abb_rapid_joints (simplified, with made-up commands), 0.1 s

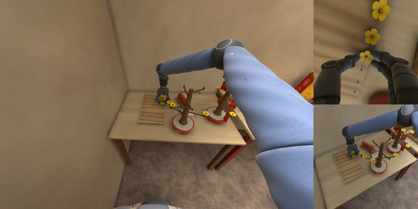R joints 101 7 -127 67 -60 23 -129, 936 -13 47, 0 0 -100, 21 -98 0, 32, tips 0 -28 177, 15 26 178, -15 26 178. Torso joints 555. Base. Head 3 41. Camera 143 1 719, 75 4 -66, 5 -100 0
MoveAbsJ [100.9,6.8,-127.4,67.4,-59.6,22.9,-128.7], v10, fine, tool0;
g_MoveTo 31.7;
Set_thumb [0.0,-27.8,176.6];
Set_index [15.2,26.3,178.4];
Set_middle [-15.2,26.5,178.3];
Set_torso [555.3];
Set_base [0.0,0.0,0.0];
Set_head [3.0,41.1];

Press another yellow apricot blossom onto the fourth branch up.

MoveAbsJ [100.4,6.8,-127.4,67.5,-59.2,22.3,-128.6], v80, fine, tool0;
g_MoveTo 25.3;
Set_thumb [0.0,-22.5,175.1];
Set_index [15.2,22.0,176.9];
Set_middle [-15.2,22.5,176.8];
Set_base [0.0,-0.1,0.0];
